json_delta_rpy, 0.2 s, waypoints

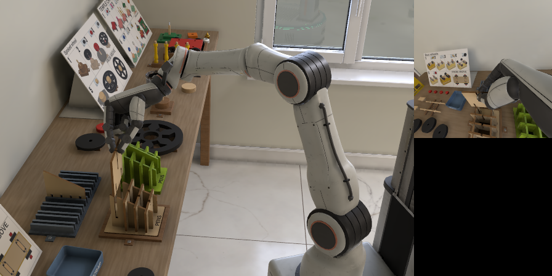R 525 -375 239, 33 63 -71, 89 -46 1, 0, tips 21 56 176, 23 76 178, 9 64 89, -14 61 80, -31 59 72. Base. Camera 635 891 1023, -23 -82 -52, -96 26 1

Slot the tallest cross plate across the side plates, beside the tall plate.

{"arm": {"position": {"x": 0.1, "y": -0.1, "z": -0.7}, "rotation": {"roll": 0.1, "pitch": 0.1, "yaw": 0.0}, "thumb": {"thumb_x": 6.0, "thumb_y": 30.0, "thumb_z": -13.0}, "index": {"index_x": 5.9, "index_y": -30.1, "index_z": -14.8}, "middle": {"middle_x": 0.0, "middle_y": -0.1, "middle_z": -0.2}, "ring": {"ring_x": -0.2, "ring_y": 0.4, "ring_z": -0.4}, "little": {"little_x": 0.8, "little_y": -0.5, "little_z": 0.5}}, "base": {"forward": 0.2, "left": -0.1, "turn_left": 0.0}}
